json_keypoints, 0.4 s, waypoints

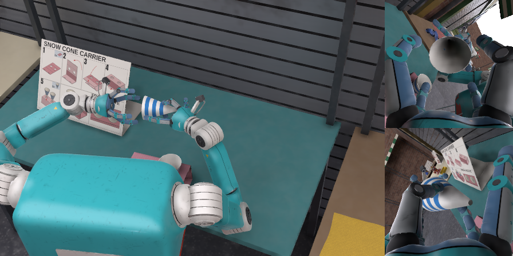R 441 -95 307, 63 77 -12, -21 2 -98, 32, tips 0 -20 124, 85 0 117, 0 26 123, -79 0 120. L 445 17 303, 0 -100 1, 24 1 97, 104, tips 0 59 123, 58 0 123, 0 -59 123, -59 0 123. Base. Camera -785 -452 1536, 67 15 -72, 15 -99 -7
{"right": {"points": [365.4, -187.0, 321.9, 446.3, -95.2, 332.4, 435.1, -94.4, 281.4], "thumb": [0.0, -19.6, 123.6], "index": [85.5, 0.0, 117.2], "middle": [0.0, 25.9, 123.3], "ring": [-79.0, 0.0, 119.8]}, "left": {"points": [444.0, 137.5, 301.9, 459.4, 18.0, 363.0, 429.7, 17.0, 242.5], "thumb": [0.0, 58.7, 123.3], "index": [58.4, 0.0, 123.3], "middle": [0.0, -58.8, 123.3], "ring": [-58.7, 0.0, 123.3]}, "base": [0.0, 0.0, 0.000]}

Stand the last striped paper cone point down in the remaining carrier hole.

{"right": {"points": [365.6, -188.0, 321.7, 444.9, -96.1, 324.9, 436.9, -95.6, 288.3], "thumb": [0.0, -12.6, 121.5], "index": [87.1, 0.0, 116.4], "middle": [0.0, 15.2, 119.4], "ring": [-79.7, 0.0, 120.0]}, "left": {"points": [443.3, 130.1, 302.0, 457.9, 10.4, 359.7, 429.8, 9.8, 245.4], "thumb": [0.0, 53.7, 123.3], "index": [54.4, 0.0, 123.3], "middle": [0.0, -54.8, 123.3], "ring": [-53.8, 0.0, 123.3]}, "base": [0.4, 0.0, 0.000]}
